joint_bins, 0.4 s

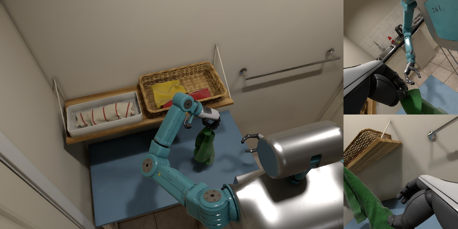R joints 16 52 -60 101 35 16 80, 389 -110 209, 6 96 -28, 99 -3 11, 40, tips 15 20 124, 22 74 125, 4 74 126. L joints 63 31 -41 100 97 -91 -37, 417 89 423, -2 -12 -99, 13 98 -12, 0, tips 15 -45 122, 22 -54 125, 3 -51 123. Torso joints 450. Base. Camera -190 410 1386, 60 -14 -79, -27 -96 -3

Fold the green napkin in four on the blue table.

138 103 104 86 120 182 156 106 128 128 128 128 128 128 128 128 128 142 116 126 108 145 104 98 0 128 128 128 128 128 128 128 128 128 128 128 128 128
